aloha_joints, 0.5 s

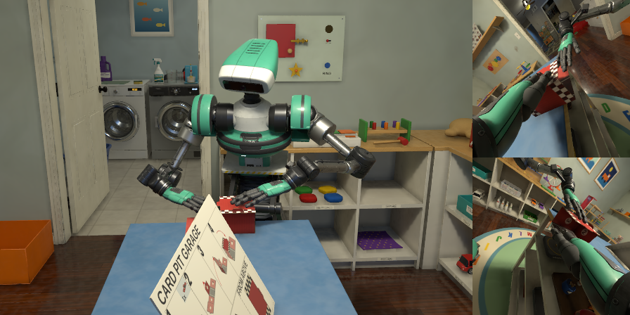R joints 32 27 -4 100 -100 91 125, 500 -166 737, -2 32 -95, 23 92 31, 29, tips 55 104 74, 27 144 96, 5 152 103, -16 132 109, -40 123 85. L joints 57 50 -44 105 90 -52 -33, 549 77 790, 12 -28 -95, -38 87 -31, 32, tips 55 -104 75, 27 -145 95, 4 -156 99, -18 -147 95, -39 -121 87. Torso joints 127. Camera 1973 234 1366, -95 -16 -26, -16 99 0
[1.003, 0.867, -0.775, 1.837, 1.571, -0.909, -0.573, 0.33, 0.055, -0.104, 0.075, 0.027, -0.145, 0.095, 0.004, -0.156, 0.099, -0.018, -0.147, 0.095, -0.039, -0.121, 0.087, 0.558, 0.464, -0.063, 1.751, -1.742, 1.580, 2.173, 0.30, 0.055, 0.104, 0.074, 0.027, 0.144, 0.096, 0.005, 0.152, 0.103, -0.016, 0.132, 0.109, -0.040, 0.123, 0.085, 0.127]

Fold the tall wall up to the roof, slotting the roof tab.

[1.010, 0.864, -0.784, 1.832, 1.563, -0.922, -0.567, 0.28, 0.055, -0.104, 0.075, 0.028, -0.142, 0.098, 0.005, -0.148, 0.107, -0.017, -0.143, 0.099, -0.039, -0.121, 0.086, 0.506, 0.562, -0.013, 1.682, -1.673, 1.655, 1.904, 0.31, 0.055, 0.104, 0.074, 0.027, 0.144, 0.096, 0.004, 0.153, 0.103, -0.017, 0.145, 0.097, -0.040, 0.122, 0.085, 0.127]
